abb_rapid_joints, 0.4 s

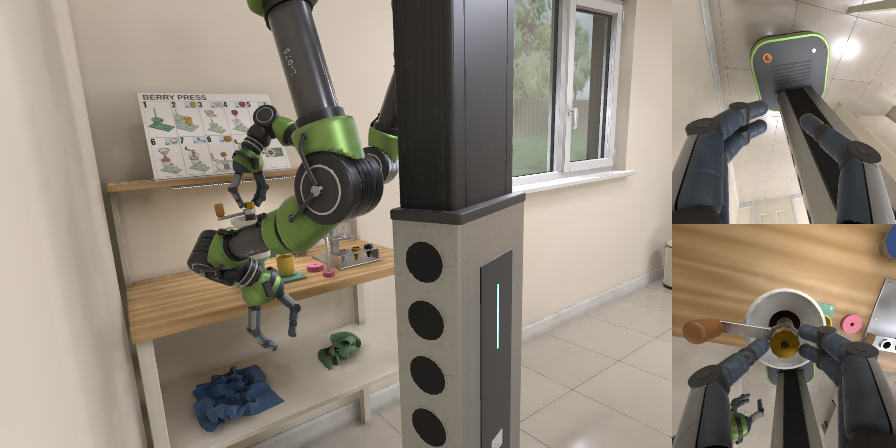R joints -19 15 106 34 -95 117, 544 -6 1133, 17 -1 -98, -1 -100 1, 30, tips 0 -24 145, 12 23 147, -12 23 147. L joints 10 -23 97 44 -102 69, 225 152 873, -19 -17 -97, -20 -96 20, 34, tips 0 26 145, 12 -25 146, -12 -25 146. Torso joints 824. Base. Camera -421 602 1255, 70 -69 -18, -71 -70 -7
T_ROB_R: MoveAbsJ [-19.0,14.9,105.5,33.9,-95.2,116.8], vmax, fine, tool0;
T_ROB_R: g_MoveTo 30.4;
T_ROB_R: Set_thumb [0.0,-24.5,145.0];
T_ROB_R: Set_index [11.5,23.1,146.8];
T_ROB_R: Set_middle [-11.5,22.9,146.6];
T_ROB_L: MoveAbsJ [10.0,-23.3,97.2,44.4,-102.5,69.2], vmax, fine, tool0;
T_ROB_L: g_MoveTo 33.6;
T_ROB_L: Set_thumb [0.0,25.7,145.0];
T_ROB_L: Set_index [11.5,-24.7,146.2];
T_ROB_L: Set_middle [-11.5,-25.2,146.4];
Set_torso [823.7];
Set_base [0.0,0.0,0.0];

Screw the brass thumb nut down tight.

T_ROB_R: MoveAbsJ [-16.3,18.9,99.7,44.2,-109.2,96.4], vmax, fine, tool0;
T_ROB_R: g_MoveTo 23.1;
T_ROB_R: Set_thumb [0.0,-20.5,146.0];
T_ROB_R: Set_index [11.5,19.3,146.8];
T_ROB_R: Set_middle [-11.5,19.1,146.6];
T_ROB_L: MoveAbsJ [10.0,-23.4,97.3,44.4,-102.4,69.1], vmax, fine, tool0;
T_ROB_L: Set_thumb [0.0,25.8,145.0];
T_ROB_L: Set_index [11.5,-24.9,146.1];
T_ROB_L: Set_middle [-11.5,-25.0,146.3];
Set_base [0.0,0.2,0.0];
